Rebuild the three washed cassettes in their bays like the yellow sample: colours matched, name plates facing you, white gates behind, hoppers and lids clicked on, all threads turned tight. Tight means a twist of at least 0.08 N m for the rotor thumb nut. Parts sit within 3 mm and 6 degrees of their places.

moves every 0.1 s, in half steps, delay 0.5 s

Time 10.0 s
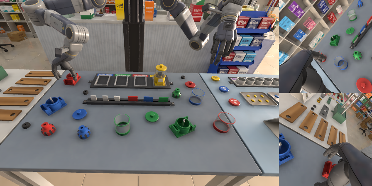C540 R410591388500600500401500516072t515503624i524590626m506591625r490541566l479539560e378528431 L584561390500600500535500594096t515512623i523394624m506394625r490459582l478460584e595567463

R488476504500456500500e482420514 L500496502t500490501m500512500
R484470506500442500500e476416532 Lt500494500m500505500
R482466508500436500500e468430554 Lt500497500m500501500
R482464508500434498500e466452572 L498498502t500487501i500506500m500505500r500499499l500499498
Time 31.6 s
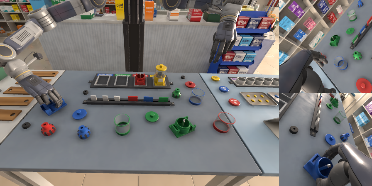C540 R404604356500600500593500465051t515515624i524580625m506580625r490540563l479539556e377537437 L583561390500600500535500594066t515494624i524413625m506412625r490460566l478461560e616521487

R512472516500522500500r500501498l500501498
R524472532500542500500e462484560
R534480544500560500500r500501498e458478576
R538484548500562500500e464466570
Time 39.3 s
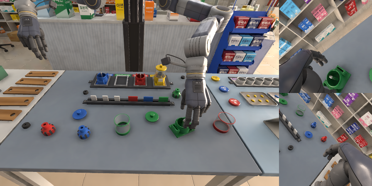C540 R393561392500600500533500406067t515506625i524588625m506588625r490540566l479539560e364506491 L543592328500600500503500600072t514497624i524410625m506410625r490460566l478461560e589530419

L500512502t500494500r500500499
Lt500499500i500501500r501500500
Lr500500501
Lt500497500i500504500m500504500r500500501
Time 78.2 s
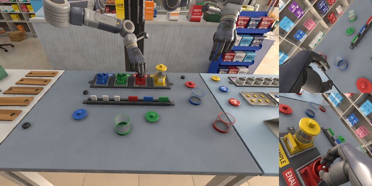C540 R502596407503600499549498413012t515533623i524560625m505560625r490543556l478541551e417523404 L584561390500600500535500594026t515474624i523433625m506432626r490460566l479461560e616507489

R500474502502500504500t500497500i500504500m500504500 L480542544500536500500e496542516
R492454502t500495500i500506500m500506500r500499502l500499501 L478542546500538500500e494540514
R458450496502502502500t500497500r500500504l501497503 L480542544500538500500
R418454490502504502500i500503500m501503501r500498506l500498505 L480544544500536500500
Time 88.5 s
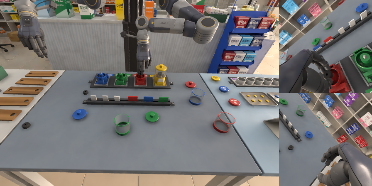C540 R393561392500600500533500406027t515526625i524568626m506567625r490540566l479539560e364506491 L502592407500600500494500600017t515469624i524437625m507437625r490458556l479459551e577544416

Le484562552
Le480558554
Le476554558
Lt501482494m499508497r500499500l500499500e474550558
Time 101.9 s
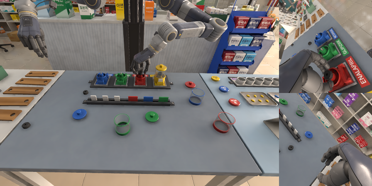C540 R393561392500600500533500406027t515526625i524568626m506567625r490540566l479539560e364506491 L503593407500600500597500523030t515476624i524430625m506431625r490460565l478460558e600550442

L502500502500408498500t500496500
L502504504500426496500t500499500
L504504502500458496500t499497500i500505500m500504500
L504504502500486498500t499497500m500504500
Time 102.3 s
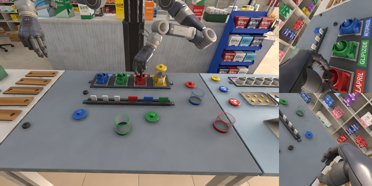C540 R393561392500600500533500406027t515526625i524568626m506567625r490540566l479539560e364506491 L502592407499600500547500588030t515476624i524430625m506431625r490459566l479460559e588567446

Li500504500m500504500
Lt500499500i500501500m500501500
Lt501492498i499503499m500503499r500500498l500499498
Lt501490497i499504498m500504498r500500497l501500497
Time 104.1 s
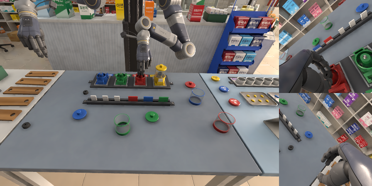C540 R393561392500600500533500406027t515526625i524568626m506567625r490540566l479539560e364506491 L502592407500600500495500600017t515469624i524438625m506437625r490459557l478459552e572577444

L504506502502600500500t500492498
L504504500500594502500
L504504500500590502500m500505498
L502504500500592500500
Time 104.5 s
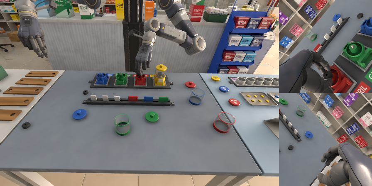C540 R393561392500600500533500406027t515526625i524568626m506567625r490540566l479539560e364506491 L503593407501600500552500585017t515469624i524438625m506437625r490458556l478458551e592563446

L502504498500596500500
L502504500502600500500
L500504500502604500500t500491497i499506498
L500504500500608500500m500506498e424486424
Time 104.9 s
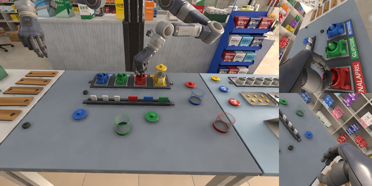C540 R393561392500600500533500406027t515526625i524568626m506567625r490540566l479539560e364506491 L503593407500600500596500528017t515469624i524437625m506436625r489457556l478458551e601545439

L500504500500608500500t499490497
L500502500500596500500t500487497i499507498m500507498e420478438
L500502502500578500500t500485496i499508498
L500502502500548500500t500493498i499503499m500503499
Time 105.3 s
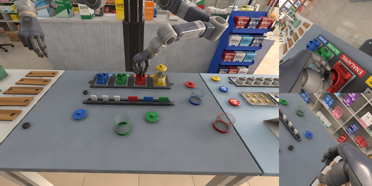C540 R393561392500600500533500406027t515526625i524568626m506567625r490540566l479539560e364506491 L503593407500600500590500456017t515469624i524437625m506437625r489457556l478458551e591542425

L500500502500520498500t500501500i500499500m500499500
L500498502t500502500i500498500m500498500
L500498502500500500500t500503500i500497500m500497500
L502498502500478500500t500503500i500496500m500496500e518502510
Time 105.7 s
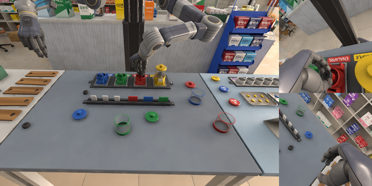C540 R393561392500600500533500406027t515526625i524568626m506567625r490540566l479539560e364506491 L503593406500600500536500407017t515469624i524438625m506437625r489457556l478458551e576537412

L502498502500446500500t500503500
L502500502500420500500i500497500m500497500r500500503l501502502e566520546
L504500504500402500500t500502500r500501504l500501503
L504498504500396500500i500498500r500502507l501502505e578518570
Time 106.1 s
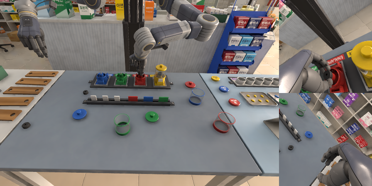C540 R393561392500600500533500406027t515526625i524568626m506567625r490540566l479539560e364506491 L503593406500600500522500402021t515471624i524436625m506435625r489457556l478458551e573537411

L502498502500396502500l500500504
L500498502498398502500r500499503l500500502e560506568
L500500504500400500500r500500502l500500502e544514564
L502500504500404500500r500500502e524538562
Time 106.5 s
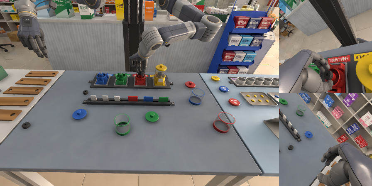C540 R393561392500600500533500406027t515526625i524568626m506567625r490540566l479539560e364506491 L503593406501600500564500423028t515474624i524432625m506431625r490458557l478459552e586541420

L500498502500410500500t500501500r500501503
L500498502500410500500r500500501l501500501e490556536
L500500502500406500500r500501501
L500500500498400500500
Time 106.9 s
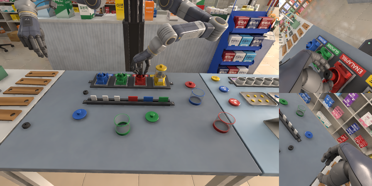C540 R393561392500600500533500406027t515526625i524568626m506567625r490540566l479539560e364506491 L503593407501600500600499491030t515475624i524430625m506431625r490459563l478460557e599543436

L502498498498396500500l500501501
L502498500500396500500t500498500i500502500m501502500
L502500502500410498500t500496500i499502500
L502504504500430496500t500498500i500503500m500503500
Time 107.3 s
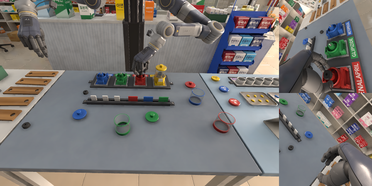C540 R393561392500600500533500406027t515526625i524568626m506567625r490540566l479539560e364506491 L503593407500600501582500558031t515476624i524430625m506431625r490459566l478460558e597556445

L502506502500460496500t500497500i500504500m500505500
Lt500497500i500504500
Li500504500
Lt500501500i500499500m500501500
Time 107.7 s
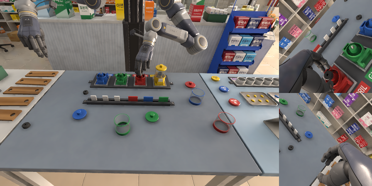C540 R393561392500600500533500406027t515526625i524568626m506567625r490540566l479539560e364506491 L503592407498600500519501598029t515475624i524431625m506432625r490460566l478461559e577574444

Lt500494498i499503499m500504498r500499499l501500499
Lt501485496i499507498m499507497r500500497l501500497
L502500502500504500500t501486496i499506498e510494498
L502502502500532500500t501490498i500504499m500505498r500500497l501499497e544480504
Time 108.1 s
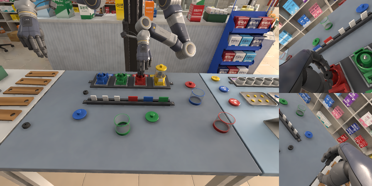C540 R393561392500600500533500406027t515526625i524568626m506567625r490540566l479539560e364506491 L503592407500600499494501600021t515472624i524435625m507436625r490460566l478461559e571577443

L502502502500564500500t501489497i499505499m500506498r500500497l501499497
L504502502502586500500t500488497
L504504502502600500500t500485496i499507498m500507498r500500497l500500498e606418510
L502504502502604500500t500484495i499508497m500508497r500499497l500500498
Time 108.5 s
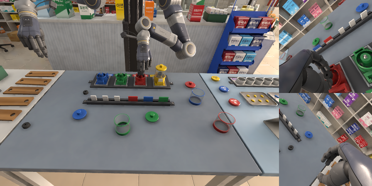C540 R393561392500600500533500406027t515526625i524568626m506567625r490540566l479539560e364506491 L503593407500600499495501600018t515470623i524437625m506437625r490460564l479461557e571576443

L502504504502602500500t500484495i499509497l500500498
L502504502502596502500m500509497r500499497l500499498
L502504500502590502500
L502504500500590502500
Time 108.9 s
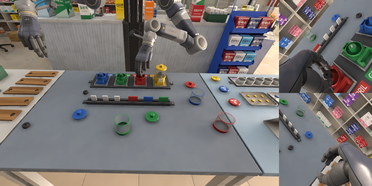C540 R393561392500600500533500406027t515526625i524568626m506567625r490540566l479539560e364506491 L503593407501600500554500584017t516469623i524437625m506437625r490460561l479460554e591564445

L502502500500592502500r500499499l500499499
L502502500500594500500
L500504500500600500500
L500504502502606500500t499484495r499498499
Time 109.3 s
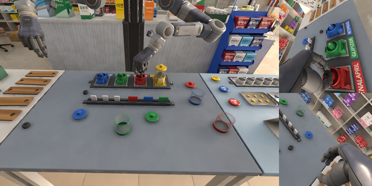C540 R393561392500600500533500406027t515526625i524568626m506567625r490540566l479539560e364506491 L503593407501600500596499526017t516469623i524437625m506437624r490459557l478459552e601544438

L500504502502608500500e418484424
L500504502500604500500
L500502502500588498500
L500502502500564498500t499489497i499505499m500505498e440484462
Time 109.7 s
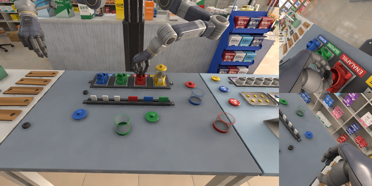C540 R393561392500600500533500406027t515526625i524568626m506567625r490540566l479539560e364506491 L503593406500600499590500456017t517469624i524437625m506438625r490458556l478458551e593541427

L500500502500534500500t500497500i500501500m500501500
L502498502t500501500i500499500m500499500
L502498502t500502500i500498500m500498500
L502498502500492498500t500503500i500497500m500497500
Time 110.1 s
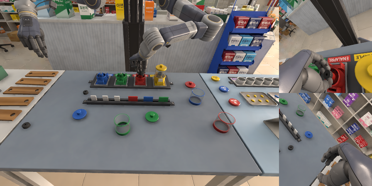C540 R393561392500600500533500406027t515526625i524568626m506567625r490540566l479539560e364506491 L503593406500600500536500407017t516469624i524437625m506438625r489457556l478458551e577537413

L502498502500462498500t500503500i500497500m500497500
L502500504500432500500e556516536
L504500504500410500500t499502500i500498500m500497500r500501502l500501501
L504498504500398500500t499502500r500502506l501502505e580518566
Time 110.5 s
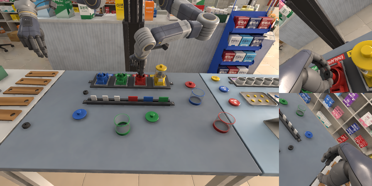C540 R393561392500600500533500406027t515526625i524568626m506567625r490540566l479539560e364506491 L503593406499600500522500402021t517471624i524435625m506436625r489457556l478458551e573536411

L502498502498396502500i500498500m500498500r500502504l500501504
L502498502500398502500r500501507l501501506e566508570
L500498504500404502500r500501505
L500500504500410500500t499501500l501501504e536510552
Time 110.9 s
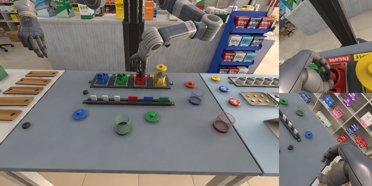C540 R393561392500600500533500406027t515526625i524568626m506567625r490540566l479539560e364506491 L503593406501600500564500423027t516474624i524432625m506433625r490457556l478459551e584539418

L500500504500412500500l500500502e516538552
L502500502500412500500i499500500r500500501l500500501
L502500502500408500500e484566536
L500498500500404500500
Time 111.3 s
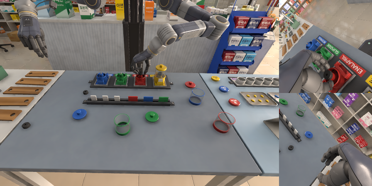C540 R393561392500600500533500406027t515526625i524568626m506567625r490540566l479539560e364506491 L503593407500600500599500490030t516475624i524430625m506431625r490459564l479461557e599541433

L500498498498398500500
L500498500498394498500
L500500500500400498500
L502502502500416498500t501493499i500503500m500503499r500500499l501500499
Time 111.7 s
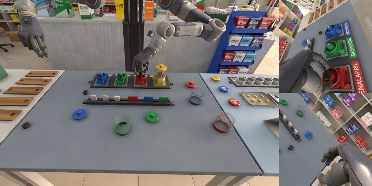C540 R393561392500600500533500406027t515526625i524568626m506567625r490540566l479539560e364506491 L503593407500600500584500554031t515476624i524430625m506431625r490460566l478461559e600551443

L504502504500438498500t500496500i500504500m500504500r500500501l501500500
L504504504500468498500i500504500
L502504502t499498501i500504500m500504501r500500501l500500501
hold
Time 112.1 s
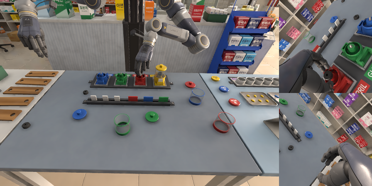C540 R393561392500600500533500406027t515526625i524568626m506567625r490540566l479539560e364506491 L502592407499600500522500598031t515476624i523430625m506431625r490460566l478461559e581571443

Lt500497499m500502499r500500499
Lt501490497i500504499m500504498r500500497l500500498
L502500502t501487496i499506498m499506497l501500497
L502500502500512500500t501487496r500500497e520488498
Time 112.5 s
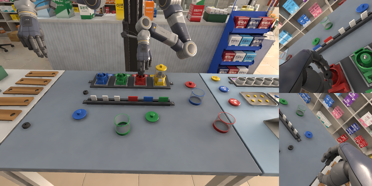C540 R393561392500600500533500406027t515526625i524568626m506567625r490540566l479539560e364506491 L503593407499600500493500600022t515472624i523435625m506435625r490460566l479461559e571576442

L502502500500542500500t501487496i499507498m500508497r500500497l501499497
L504502500500572500500m500507498r500500497
L504502502500592500500t501485496i499508498m500507498r500500497l500500498
L504504502500602500500t501482494i499509497m500508497r500500497l500500498e602410506
L502504504502604500500l500500498
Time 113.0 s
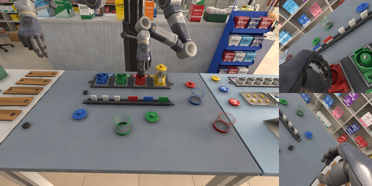C540 R393561392500600500533500406027t515526625i524568626m506567625r490540566l479539560e364506491 L503593407500600500495500600018t515469624i523437625m506436625r490460564l479461557e573575442

L502504502502600500500r500499497l500499498
L502504500502594502500l500499498
L502502500500588502500m499509497e508438466
L502502500500586500500
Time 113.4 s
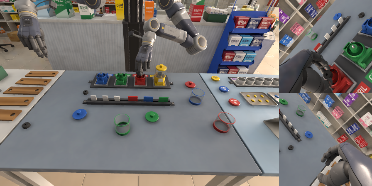C540 R393561392500600500533500406027t515526625i524568626m506567625r490540566l479539560e364506491 L503593407501600500550500586017t515469624i524437625m506437625r490460560l479460555e593561444

L502502500500590500500r500499499l500499499
L502502500502596502500
L500502500502602502500
L500502500500606500500t501484495m500508497r500498499e426492426
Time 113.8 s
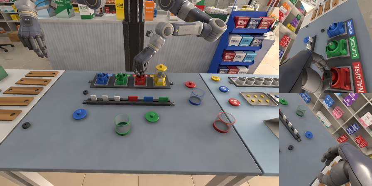C540 R393561392500600500533500406027t515526625i524568626m506567625r490540566l479539560e364506491 L503593407501600500595499530017t515469623i524437625m507437624r490459557l478459552e601541437

L500502502500608500500
L498502502500600500500e416480434
L498502502500584500500
L500502502500560498500t500491498i499505499m500504499
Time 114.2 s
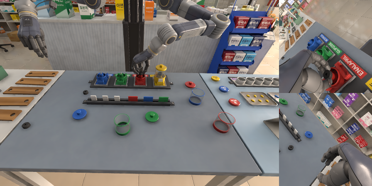C540 R393561392500600500533500406027t515526625i524568626m506567625r490540566l479539560e364506491 L503593407500600500592500462016t515468623i524437625m506437625r490458556l478458551e593540426

L500500502500530498500t500499500i500501500m500501500
L500498502t500501500i500499500m500499500
L502498502t500502500i500497500m500497500
L502498502500486500500t500503500i500496500m500496500
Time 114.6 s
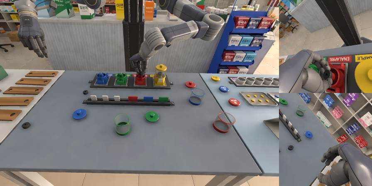C540 R393561392500600500533500406027t515526625i524568626m506567625r490540566l479539560e364506491 L503593406499600500534500406017t515469624i524437625m506437625r490457556l478458551e577536412

L502498502500454500500e540506522
L502498504500426500500t500503500m500497500r500501502l500501501
L504498504500408500500t500503500i500499500m500498500r500502504l500502504e576518556
L504498502500398502500i500499500m500498500r500504505l501503504
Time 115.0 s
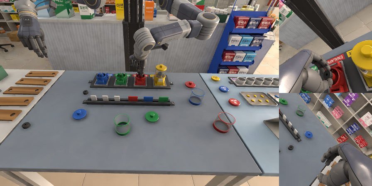C540 R393561392500600500533500406027t515526625i524568626m506567625r490540566l479539560e364506491 L503593406500600500522500402020t515471624i524436625m506436625r490457556l478458551e573535410

L502500502500394502500i500498500r500502506l501501505e576510572
L502500504500398500500r500500504
L502498502500404500500r500499503l500500503
L500500504500406500500r500500502e534520554
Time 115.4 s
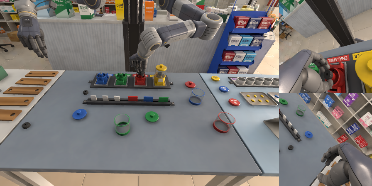C540 R393561392500600500533500406027t515526625i524568626m506567625r490540566l479539560e364506491 L503593406501600500559500419027t515474624i524432625m506432625r490457557l478459551e585538418

L500500506500408500500r500500502l500500502e510570562
L500498504500408500500t500501500e488590558
L502498500498404500500r500500501
L500500500498400500500
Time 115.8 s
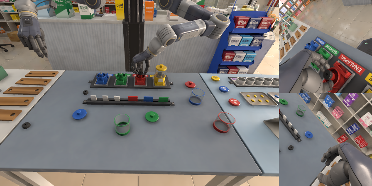C540 R393561392500600500533500406027t515526625i524568626m506567625r490540566l479539560e364506491 L503593407501600500599499485030t515475624i524430625m506430625r490460563l479460557e599539433

L500500498500398500500
L502500498500396498500t500499500m500501500
L502500500500404498500t500497500i499501500
L502502504500422498500t500500501i499500500
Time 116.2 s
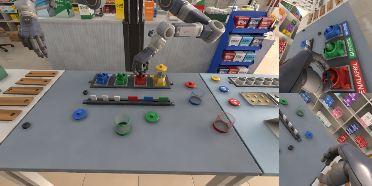C540 R393561392500600500533500406027t515526625i524568626m506567625r490540566l479539560e364506491 L503593407500600501585500553031t515476624i524430625m506430625r490459565l478461559e598555445

L504504504500452496500t500496500i500504500m500504500
L502504504500482496500t500496500
Lt500495500m500504500
Li500504500m500503500
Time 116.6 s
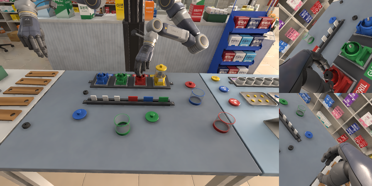C540 R393561392500600500533500406027t515526625i524568626m506567625r490540566l479539560e364506491 L503592407498600500524500597030t515476624i524430625m506431625r490460566l478460559e579573445

Lt500494499i499502500m500503499
L502500502500500500500t501488496i499505499m500506498r500500497l501500498
Lt501486495m500506497
L502502502500522500500t501485495i499507498m500508497l501500497e530484500
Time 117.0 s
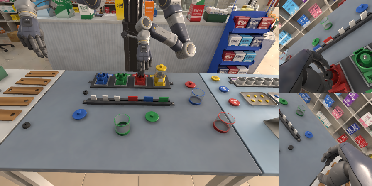C540 R393561392500600500533500406027t515526625i524568626m506567625r490540566l479539560e364506491 L503593407500600500494500600023t515472624i524434625m506434625r490460566l478460559e571577444

L502502500500556500500i499508498r500500497
L504502500500582500500l500500498
L504504502500598500500t501483495i499508498m500508497r500500497l500500498
L504504502502604500500t501481494i499509497m500509497r500500497l500500498
